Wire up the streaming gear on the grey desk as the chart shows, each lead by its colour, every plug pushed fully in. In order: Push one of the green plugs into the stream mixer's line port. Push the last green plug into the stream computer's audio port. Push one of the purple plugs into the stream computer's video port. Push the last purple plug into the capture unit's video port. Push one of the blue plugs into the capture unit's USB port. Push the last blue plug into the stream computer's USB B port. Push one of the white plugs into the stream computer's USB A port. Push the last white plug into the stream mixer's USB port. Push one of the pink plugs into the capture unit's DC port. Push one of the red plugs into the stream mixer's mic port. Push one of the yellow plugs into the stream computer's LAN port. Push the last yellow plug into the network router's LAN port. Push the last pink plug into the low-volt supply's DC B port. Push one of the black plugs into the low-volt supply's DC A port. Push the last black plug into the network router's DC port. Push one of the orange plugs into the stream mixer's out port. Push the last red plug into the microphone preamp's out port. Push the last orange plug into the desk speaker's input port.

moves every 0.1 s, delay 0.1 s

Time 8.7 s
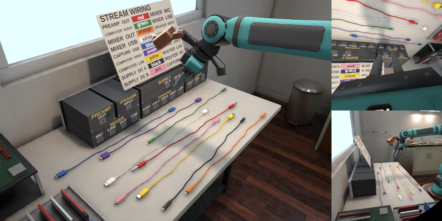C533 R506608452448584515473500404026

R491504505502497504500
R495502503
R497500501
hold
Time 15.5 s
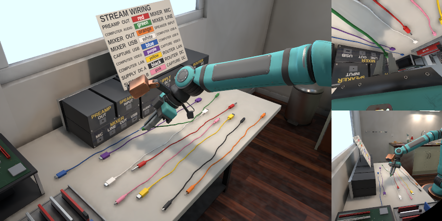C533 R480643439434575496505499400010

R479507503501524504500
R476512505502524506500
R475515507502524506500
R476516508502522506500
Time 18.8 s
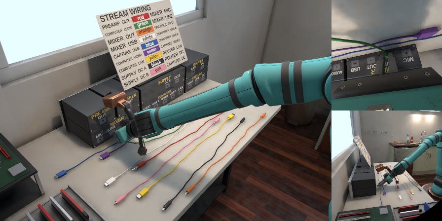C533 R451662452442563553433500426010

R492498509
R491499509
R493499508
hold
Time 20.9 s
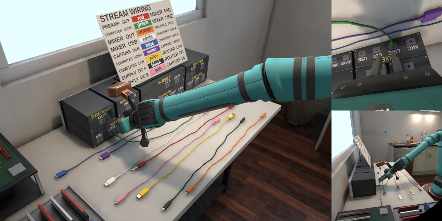C533 R459652456449563559425500434026

R554491537499524499500
R555492537500524500500
R555492537500524500500
R555492537500524499500
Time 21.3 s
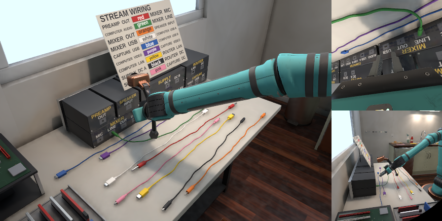C533 R477649469466563570410500456026

R554493537500524499500
R554495537500525499500
R554496536500525500500
R555497537500525500500
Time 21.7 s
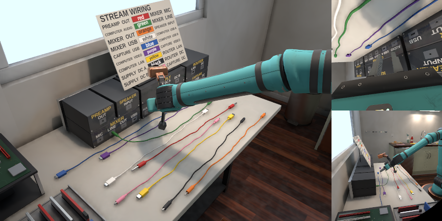C533 R495647481487564576401500483026

R555498537500524499500
R555499537500524499500
R555500536500524499500
R555501536500524499500
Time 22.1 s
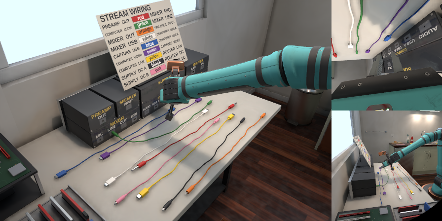C533 R513647494508564576401500511026

R555502536500524499500
R554503536500524499500
R554503536500524500500
R553503535501524500500
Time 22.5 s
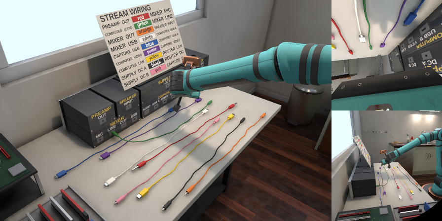C533 R531648506528565571407500537026

R552504534501523500500
R544506530500519499500
R535507525500513499500
R523506518500508499500
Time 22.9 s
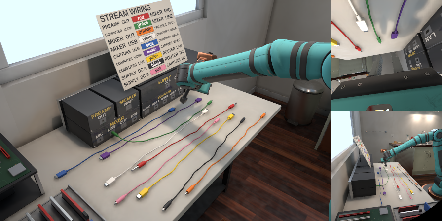C533 R547650517544565562419500559026

R515505512
R508503507
R505502504
R502501502
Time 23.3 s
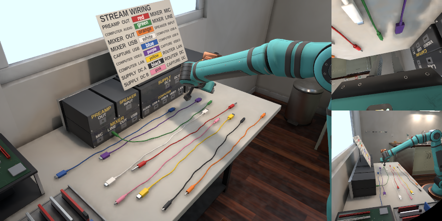C533 R552652522548565560422500563026

hold
hold
hold
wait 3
R500498499
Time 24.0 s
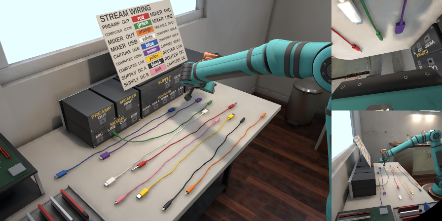C533 R552652522548564560422500563026

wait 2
R501509495500499500500
R502521493500498500500
R502530492500497500500
R501532493
R501527495
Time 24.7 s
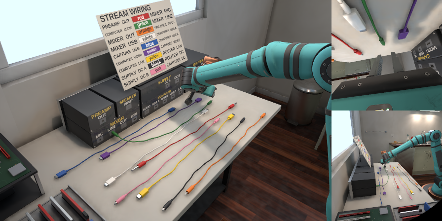C533 R553659521547564561421500561026

R501519497
R501511498
R501505499
hold
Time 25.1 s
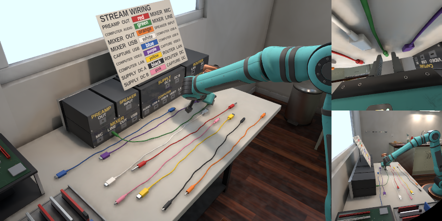C533 R553666520546564561420500560026

hold
R500499499500500500474
hold
hold
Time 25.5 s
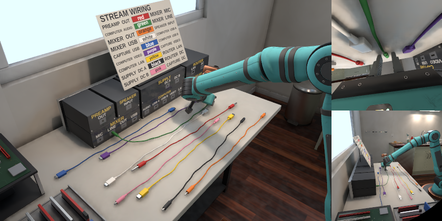C533 R553667520546564561420500560016

hold
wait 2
R500487499500497500500
R498475497500494500500
R494464490499489501500
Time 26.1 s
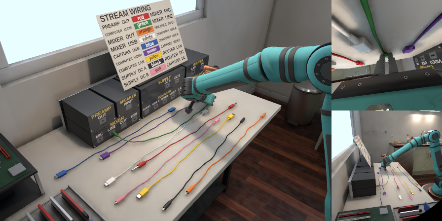C533 R553665520545564561419501559011

R488462482498484503500
R482466474496480503500
R479471469495478504500
R476475466494477503500
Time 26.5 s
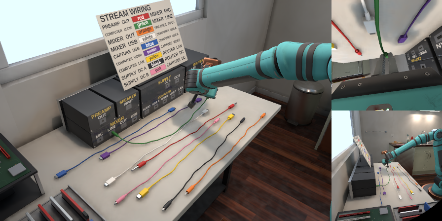C533 R549654514532567567410500543011

R475476466493477503500
R473478466493477502500
R472481467494477502500
R469486469496476501500
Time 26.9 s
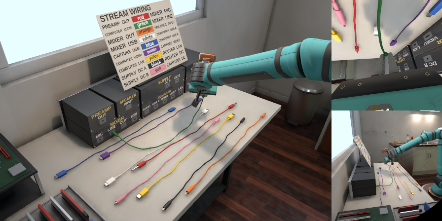C533 R540646503512573567402500518011

R466489471498476501500
R462495474499476501500
R460499476500476501500
R457505478502476501500
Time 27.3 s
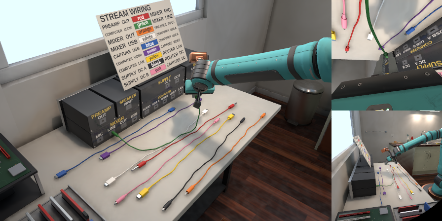C533 R528643493494575566400500490011

R455509480503476502500
R452513483505476503500
R451517484506476503500
R450519486506476504500
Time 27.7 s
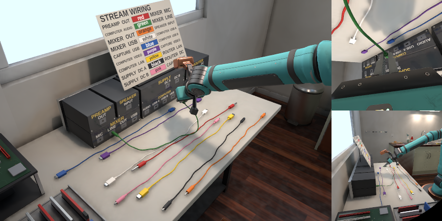C533 R513646487474572565407500463011

R450520487506477504500
R453520489505478505500
R458521492504480504500
R469519497503484504500
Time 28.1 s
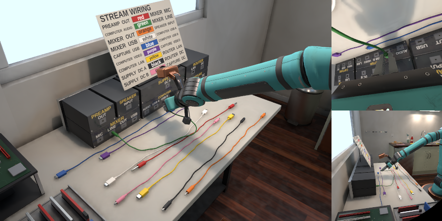C533 R496653483455566560420500440011

R479516501502488502500
R487512504501492502500
R491509505500495501500
R494507505500496500500
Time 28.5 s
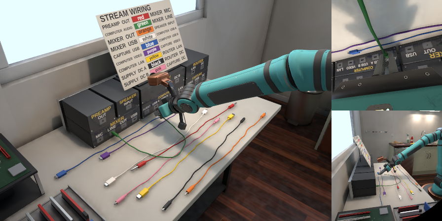C533 R489658483445564554429499430011

R495506504500497500500
R495505504500497500500
R495504504
R495503504500498500500
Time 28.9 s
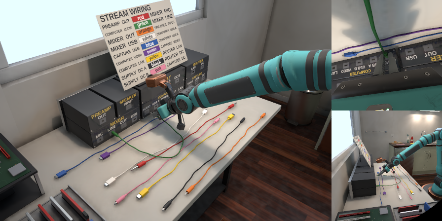C533 R487661485444564552432499427011

R495501504
R495500504
hold
R498499501
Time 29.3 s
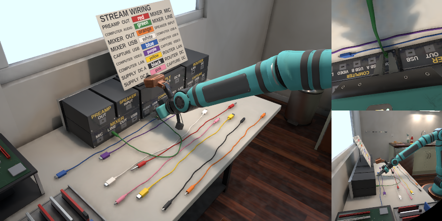C533 R485662486443564552433499426011

hold
hold
hold
R500499501500499500500
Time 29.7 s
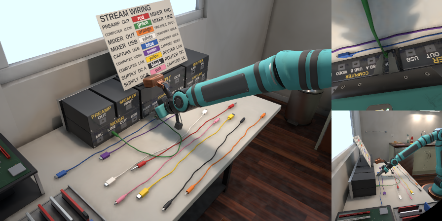C533 R485662486443564552433499426011

R499499501
R498499502
R497498503501499500500
R497498504
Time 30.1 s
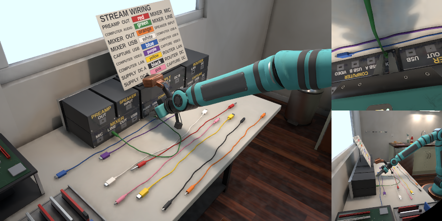C533 R484662487442564551433500425011

R496498504
R494499505
R492499506
R491498508
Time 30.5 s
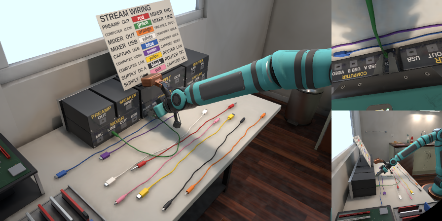C533 R482662489442564551434500425011

R490499509
R492499507
R494499505
R498498501
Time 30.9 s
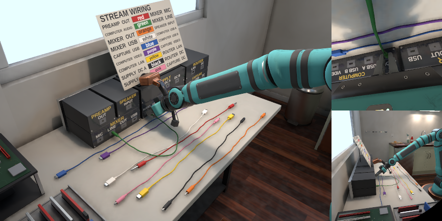C533 R481662490443564551434500425011

R500498499
R501498499
hold
hold
hold
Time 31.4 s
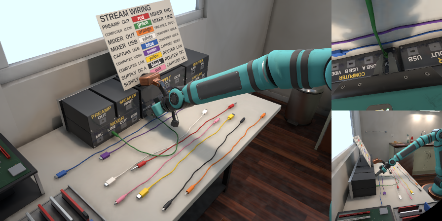C533 R481662490442564551434500425011

R500498499500500500512
hold
hold
hold
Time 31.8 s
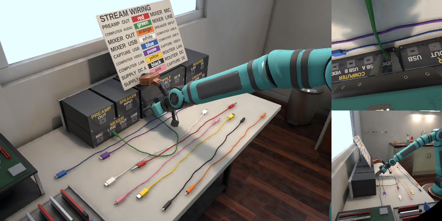C533 R481662490442564551434500425023

R503493497
R506482494
R509472486500498500500
R510468476499493499500
R509471466498488497512
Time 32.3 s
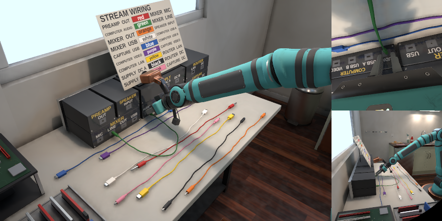C533 R483656487442564550435500424023

R506475457497482495500
R504479450496479495500
R503480447496477494500
R502481446496476494500
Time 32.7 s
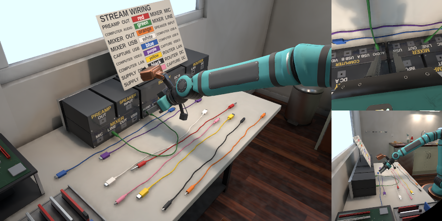C533 R485648473437569536451501413035

R501482447497476494500
R498485450498476495500
R494487453498475496500
R489490457499475497500
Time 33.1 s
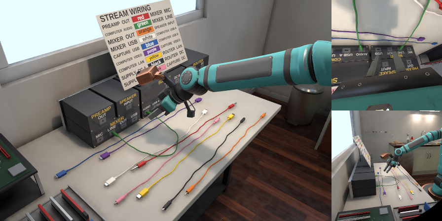C533 R485643456434574517476501403035

R484494461499475498500
R479498466499475500500
R474501471499475501500
R469504477499475503500
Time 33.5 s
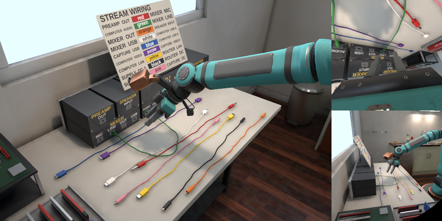C533 R479641443434575497505501400035

R464507481498475504500
R460510485498476505500
R458512488497476506500
R457513490497476506500
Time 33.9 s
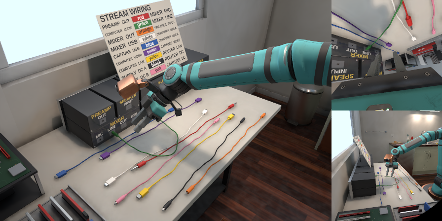C533 R467644436435572477533501406035

R457513492496476507500
R459513491496479506500
R463513490496483505500
R470512489497488503500
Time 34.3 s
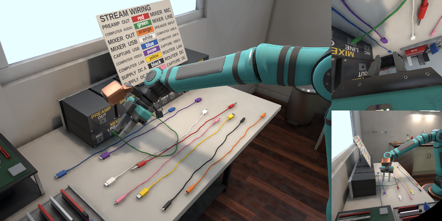C533 R453648433438567458557500418035

R480510491499493502500
R488506493
R494503495
R497501497
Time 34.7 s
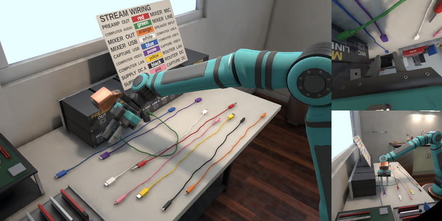C533 R446652430441565452563500423035

hold
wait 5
R502498500
hold
hold
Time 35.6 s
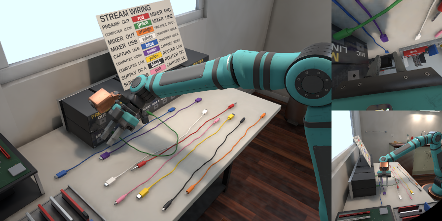C533 R445652430441565452563500423035

hold
R498510498499496500500
R496521495499493500500
R494531494500491500500
